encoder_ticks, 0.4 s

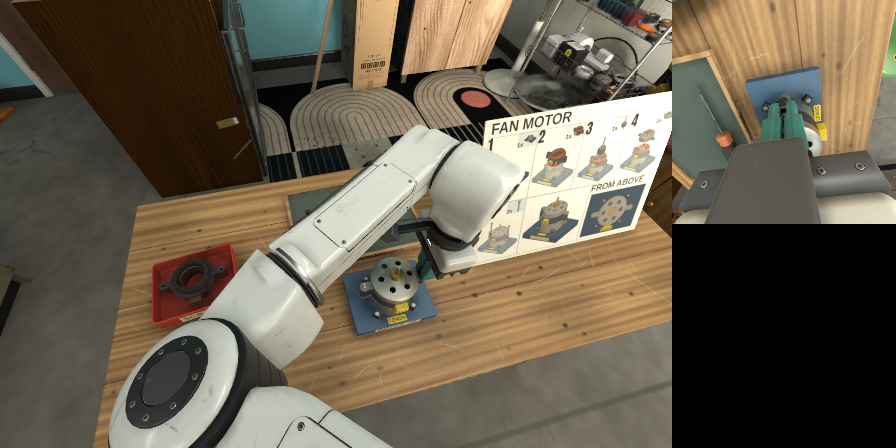R joints -58 68 97 114 -67 -93 32, 699 -22 103, 0 0 -100, -100 -2 0, 8. Torso joints 487. Base. Head -12 56. Camera 512 181 577, 55 -11 -83, -20 -98 0
1390,2819,3148,3343,1286,989,2414,8,487,0,0,2048,1915,2682

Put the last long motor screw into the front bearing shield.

1391,2819,3148,3342,1286,989,2414,19,487,0,0,2048,1916,2682
